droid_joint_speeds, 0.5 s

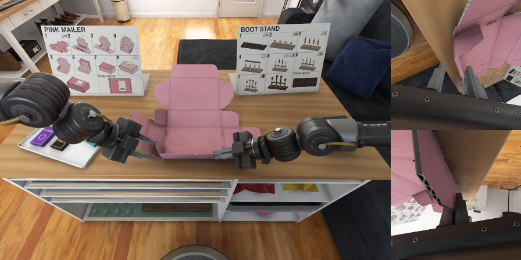R joints 78 46 -109 121 -15 -10 48, 454 -74 55, 20 79 -58, -95 0 -32, 3. L joints 85 48 -88 134 -58 -14 50, 438 145 114, 23 -51 -83, 80 -38 46, 36. Torso joints 646. Base. Head 0 50. Camera 126 1 578, 64 0 -77, 0 -100 0

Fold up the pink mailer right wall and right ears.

[0.00, -0.01, 0.00, 0.00, 0.00, -0.01, 0.00, 1.00, -0.02, -0.64, -0.17, -0.21, -0.16, -0.39, 1.17, 0.71, 0.001, 0.000, 0.000, 0.000, 0.00, 0.00]
